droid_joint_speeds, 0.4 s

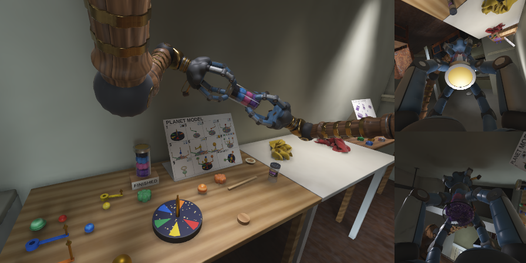R joints -96 -35 76 72 161 -78 104, 607 -229 387, 31 85 43, -58 53 -62, 60, tips 0 -42 178, 37 -7 177, 8 38 177, -43 11 178. L joints 9 32 -30 80 82 -96 -132, 645 -125 441, -32 -85 -42, 88 -10 -47, 68, tips 0 45 178, 44 -5 178, -6 -43 178, -44 5 178. Torso joints 591. Base. Camera -36 247 516, 89 -32 -33, -33 -94 4

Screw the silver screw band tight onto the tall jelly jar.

[0.00, 0.00, 0.00, 0.00, 0.00, 0.00, 0.00, 0.76, 0.003, 0.004, -0.001, 0.005, -0.014, 0.004, -0.001, 0.008, 0.006, -0.001, -0.001, 0.002, 0.00, 0.00, 0.00, -0.01, 0.00, 0.00, -0.02, 0.73, 0.000, 0.000, 0.000, 0.000, 0.000, 0.000, 0.000, 0.000, 0.000, 0.000, 0.000, 0.000, 0.000, 0.000, 0.000, 0.000]
